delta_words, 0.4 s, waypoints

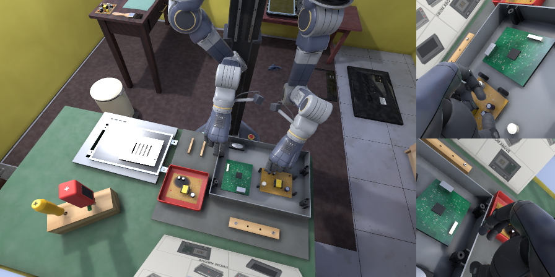R 49 634 354, 0 100 0, -24 0 -97, 39, tips 15 20 124, 23 74 126, 6 74 125, -10 40 66, -21 39 59. L 231 673 303, 1 100 2, 60 -2 80, 11, tips 18 -29 106, 18 -66 108, 7 -44 73, -10 -40 65, -22 -40 58. Base. Camera 1576, 1 86 52, 100 -1 0

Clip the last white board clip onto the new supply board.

R right 0 open 1t500500500i500500500m500500500r500500500l500500500 L right 12 down 1 away 27 tipnear 1 cw 11 tipleft 1 open 1t500501500i501500500m500500501r500500500l500500501 B500500500
